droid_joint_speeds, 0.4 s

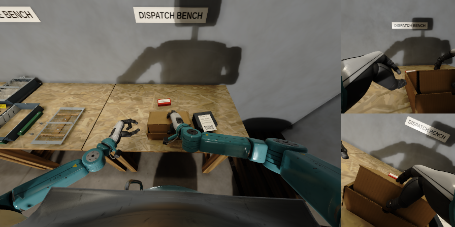R joints 45 24 -86 107 -12 -63 98, 442 25 123, 31 36 -88, 94 6 35, 65, tips 15 7 125, 21 84 126, 5 89 125. L joints -7 53 -37 117 -61 -26 144, 406 194 140, 52 -62 -59, -85 -30 -44, 10, tips 16 -29 125, 16 -65 125, 6 -43 74. Torso joints 492. Base. Head 2 51. Camera 98 3 643, 63 3 -78, 4 -100 0

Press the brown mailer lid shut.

[0.13, -0.02, 0.11, 0.01, 0.76, -0.11, -0.22, 0.31, 0.001, -0.015, 0.000, 0.000, 0.007, 0.000, 0.001, 0.012, -0.001, 0.19, 0.24, -0.04, -0.07, -0.09, 0.38, -0.22, 0.90, 0.000, 0.000, 0.000, 0.000, 0.000, 0.000, 0.000, 0.000, 0.000, 0.000, 0.000, 0.000, 0.000, 0.00, 0.00]
